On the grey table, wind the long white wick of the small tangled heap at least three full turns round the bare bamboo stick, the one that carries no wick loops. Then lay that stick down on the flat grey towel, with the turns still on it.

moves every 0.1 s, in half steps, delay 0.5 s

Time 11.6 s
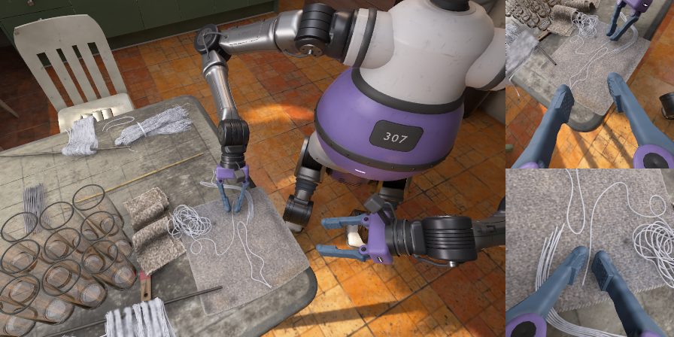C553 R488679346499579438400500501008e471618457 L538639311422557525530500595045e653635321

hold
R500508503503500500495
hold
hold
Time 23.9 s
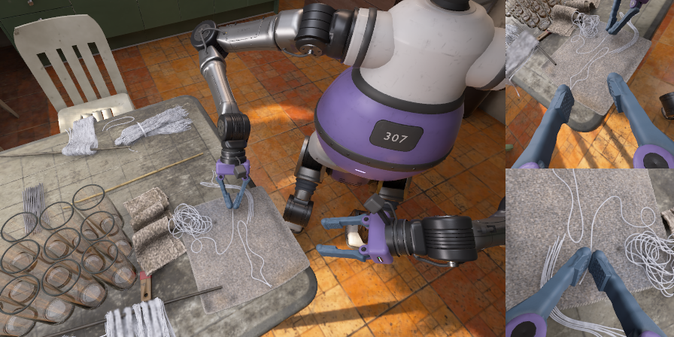C553 R489672346499579439400500501000e469614456 L538639311422557525530500595045e653635321

hold
hold
hold
hold
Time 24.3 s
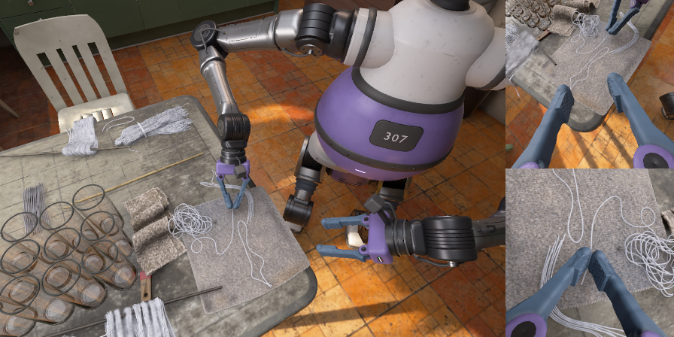C553 R489672346499579439400500501000e469614456 L538639311422557525530500595045e653635321

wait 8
R505486496497500500500 L490506503
R511468491 L481514506500500500497
R516454484496498499500e489488487 L470520511500498503500
R522444479493498500500e486484482 L465524512500498503497
R527442475493498500500 L464528513500498503500
R532446469493498500500 L462528512500498503500
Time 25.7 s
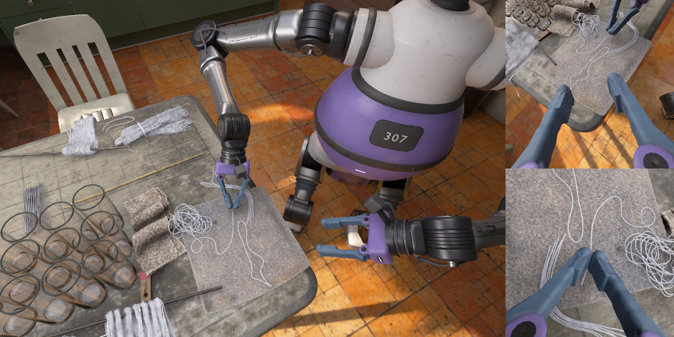C553 R489671345499579439400500501000e469614456 L538639311422557525530500595045e653635321

R535454464494498501500 L461528514500498503500
R538460461494496501500 L461526514500498503496
R540462457494496498500 L462526512500498503500
R540464457494496498500 L464526513500498503500
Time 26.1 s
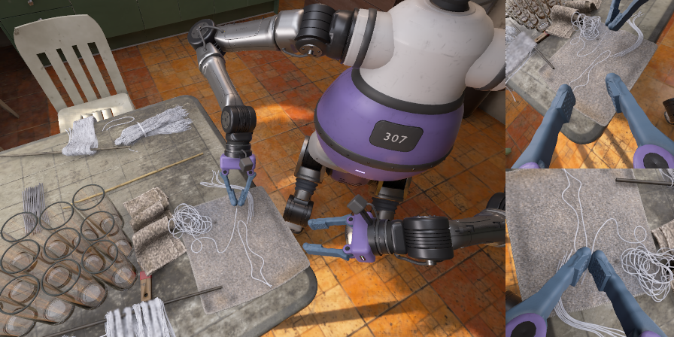C553 R494659341500576435400500500000e466611452 L530644313421556524529500596041e647637324

R535470464 L470522511500498503500
R526476474496498499500 L478516507
R515486486 L488508504
hold
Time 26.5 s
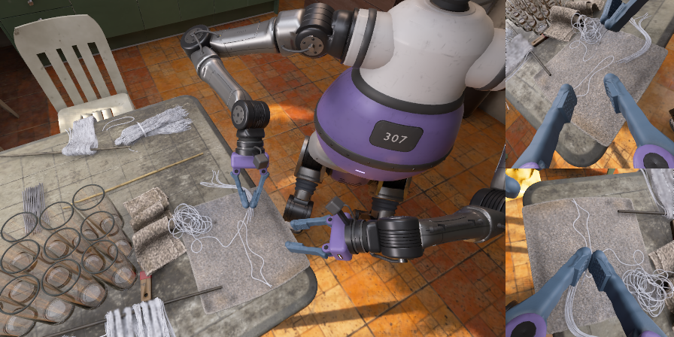C553 R502649333501573432400500498000e464614441 L521650316419554524528500596037e640639327

hold
hold
hold
hold
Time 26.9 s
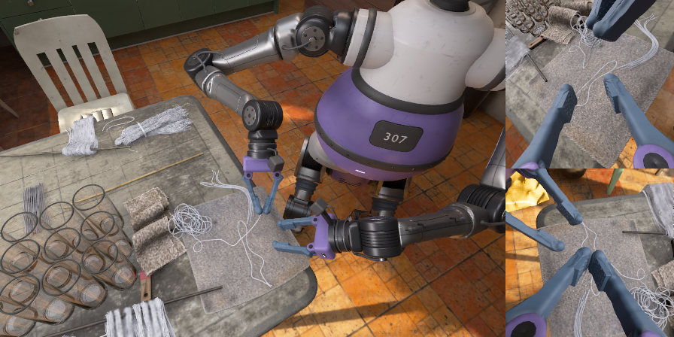C553 R508644327503571430400500496000e466623433 L516654318418553523528500596037e637639329

hold
hold
hold
hold
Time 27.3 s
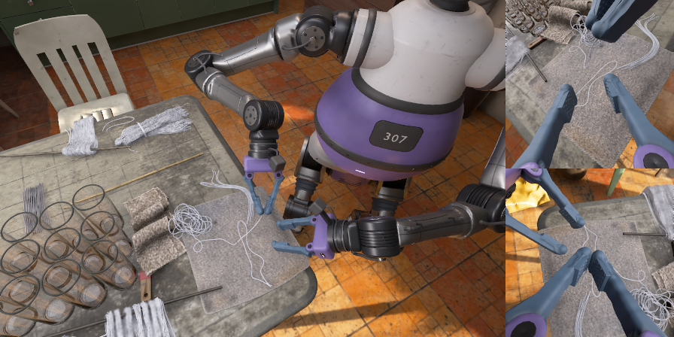C553 R508644327503571430400500496000e466623432 L516654318418553523528501596037e636639330

hold
hold
hold
hold
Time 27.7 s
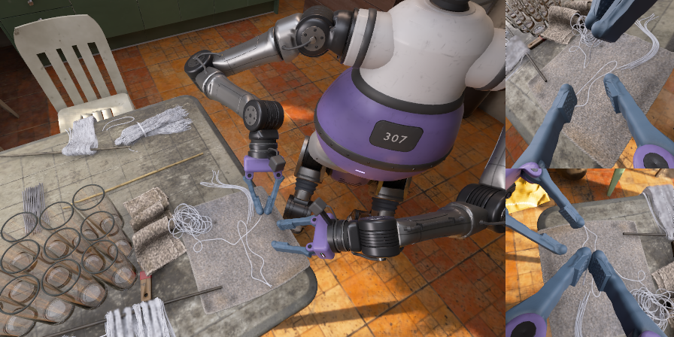C553 R508644327503571430400500496000e466623432 L516654318418553523528500596037e636639330

hold
hold
hold
hold
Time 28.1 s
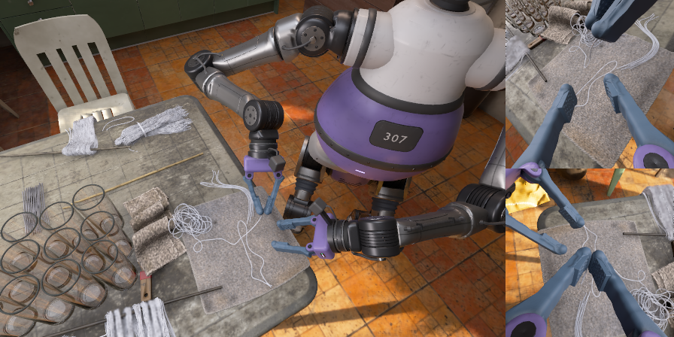C553 R508644327503571430400500496000e466623432 L516654318418553523528500596037e636639330

hold
hold
hold
hold
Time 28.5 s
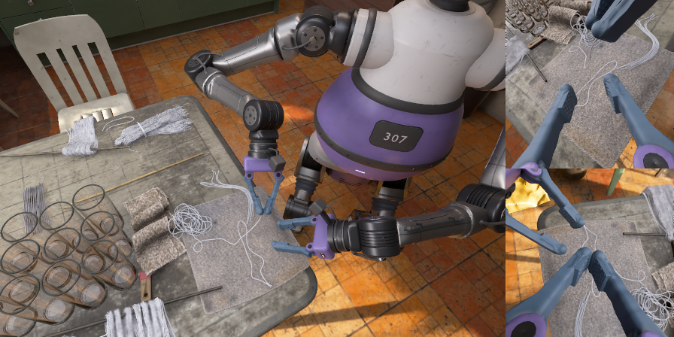C553 R508644327503571430400500496000e466623432 L516654318418553523528500596037e636639330

hold
hold
hold
hold
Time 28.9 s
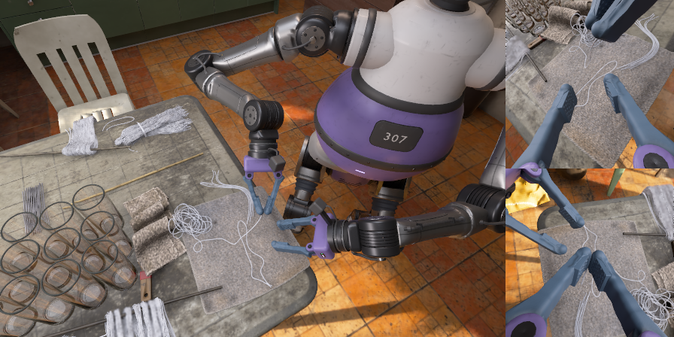C553 R508644327503571430400500496000e466623432 L516654318418553523528500596037e636639330

hold
hold
hold
hold
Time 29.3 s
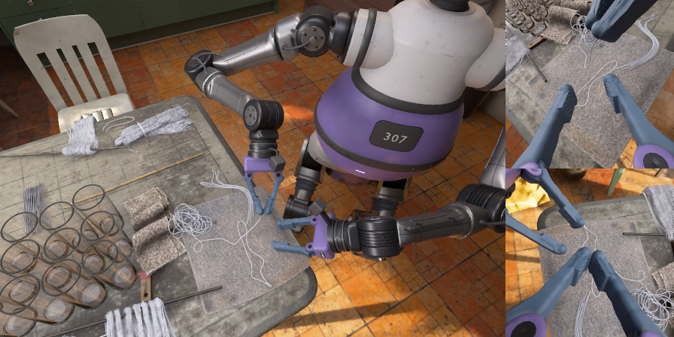C553 R508644327503571430400500496000e466623432 L516654318418553523528500596037e636639330

hold
hold
hold
hold
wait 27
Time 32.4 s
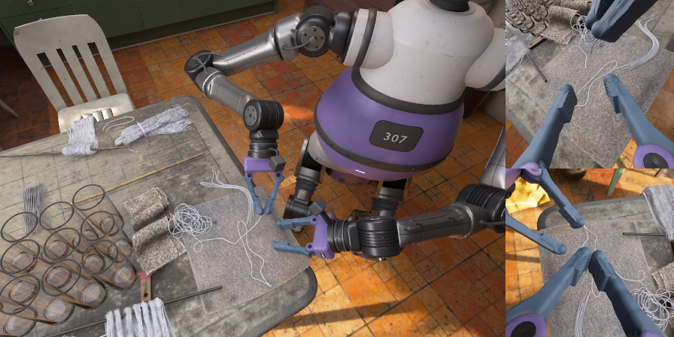C553 R508644327503571430400500496000e466623432 L516654318418553523528500596037e636639330

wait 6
L483504507502504504493
L464510516503508507487
L453512521503508507500
L453510521501506506500
L458506517500504503500
L467502511
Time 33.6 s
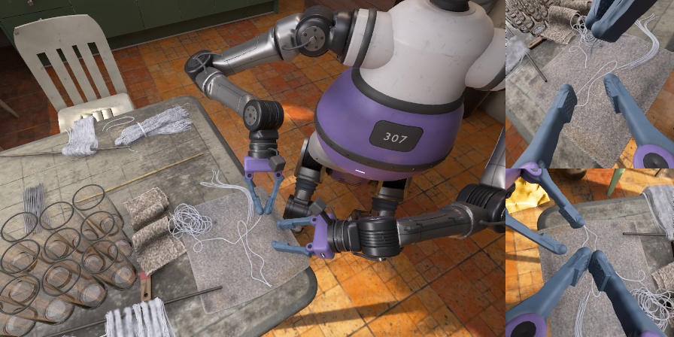C553 R508644327503571430400500496000e466623432 L516654318418553523528500596037e636639330

L477500508
L485500507
L493500503
hold
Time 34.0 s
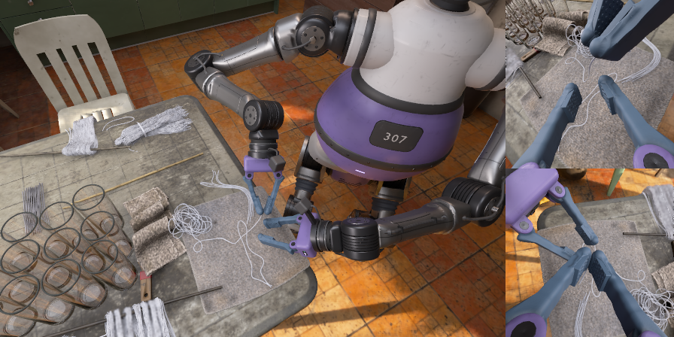C553 R508644327503571430400500496000e466623432 L507656322418549529533500594024e627638334

hold
L500500500500500500476
hold
hold
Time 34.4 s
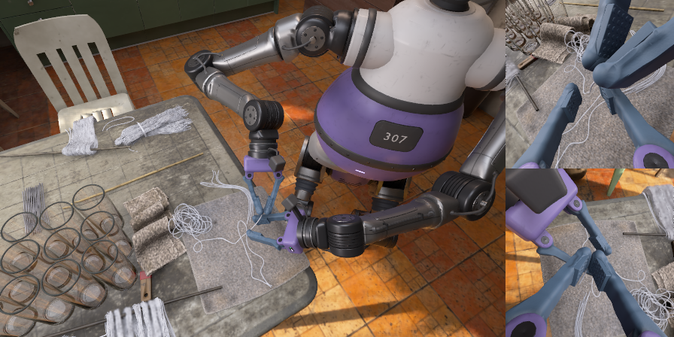C553 R508644327503571430400500496000e466623432 L501657324418548530534500594024e622636336

hold
hold
hold
hold
hold
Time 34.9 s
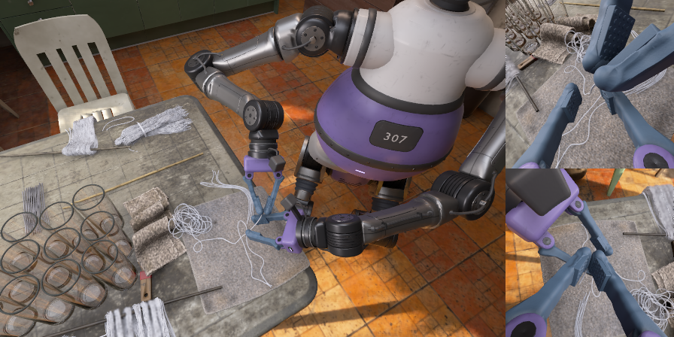C553 R508644327503571430400500496000e466623432 L501657324418548529534500594012e622636336

hold
hold
hold
hold
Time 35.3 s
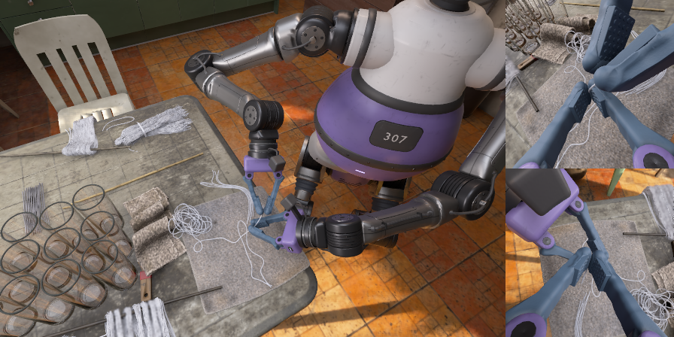C553 R508644327503571430400500496000e466623432 L501657324418548529534500594000e622636336

hold
hold
hold
hold
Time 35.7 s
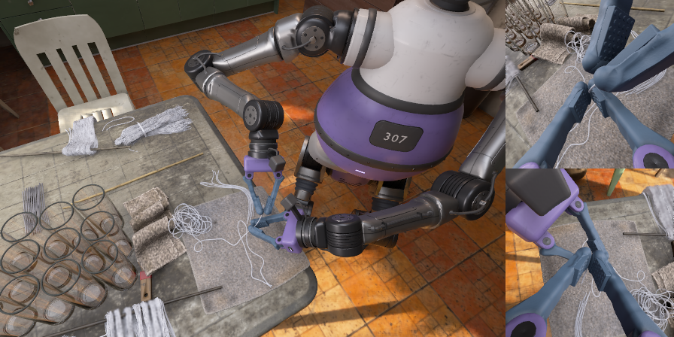C553 R508644327503571430400500496000e466623432 L501657324418548529534500594000e622636336

hold
hold
hold
hold
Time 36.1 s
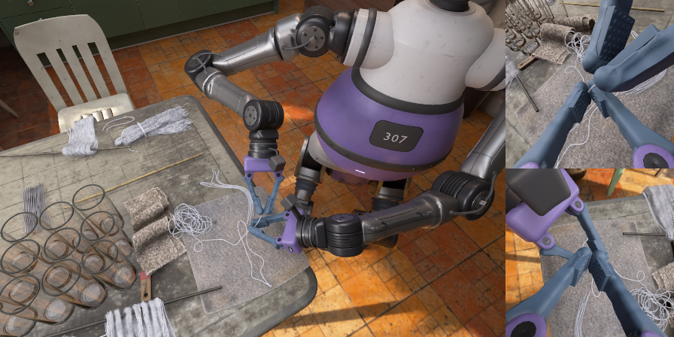C553 R508644327503571430400500496000e466623432 L501657324418548529534500594000e622636336

hold
hold
hold
hold
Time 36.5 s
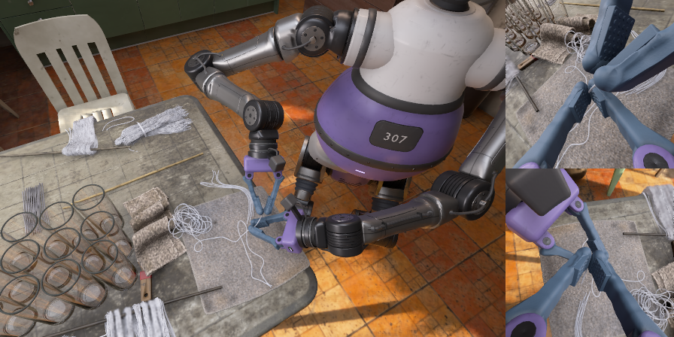C553 R508644327503571430400500496000e466623432 L501657324418548529534500594000e622636336

hold
hold
hold
hold
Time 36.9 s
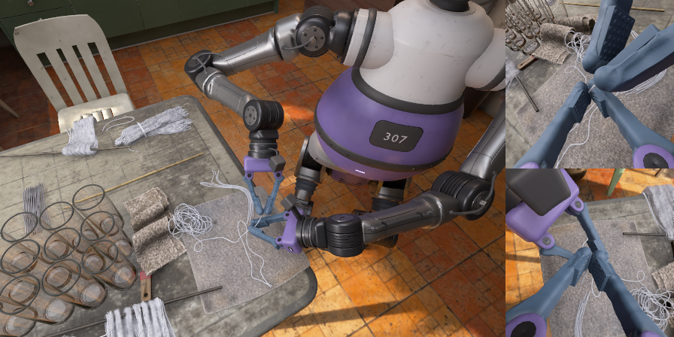C553 R508644327503571430400500496000e466623432 L501657324418548529534500594000e622636336

hold
hold
hold
hold
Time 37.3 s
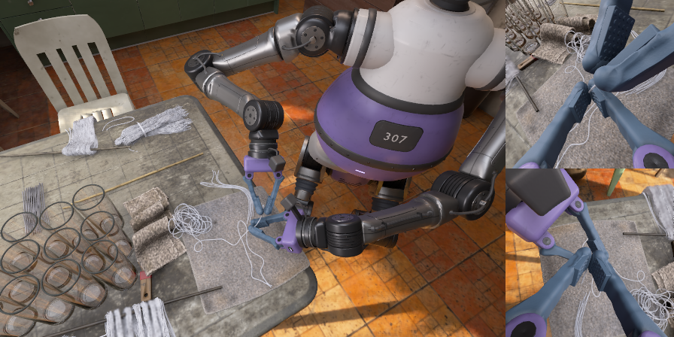C553 R508644327503571430400500496000e466623432 L501657324418548529534500594000e622636336

hold
hold
hold
hold
